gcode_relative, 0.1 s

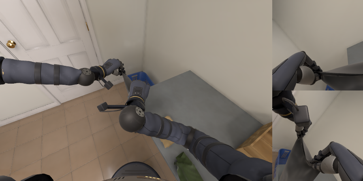R 448 -3 318, 50 -8 -86, 85 -13 51, 0, tips 15 39 126, 24 53 126, 4 53 127, -13 47 122, -28 49 110. L 594 76 317, 45 -34 -82, -66 49 -57, 0, tips 14 -39 125, 20 -51 126, 4 -50 126, -12 -47 122, -28 -49 109. Base. Head 0 50. Camera 128 0 712, 64 0 -77, 0 -100 0

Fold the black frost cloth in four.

T1 G91 G1 X-2.4 Y4.9 Z7.4
T2 G91 G1 X-2.4 Y5.2 Z7.6
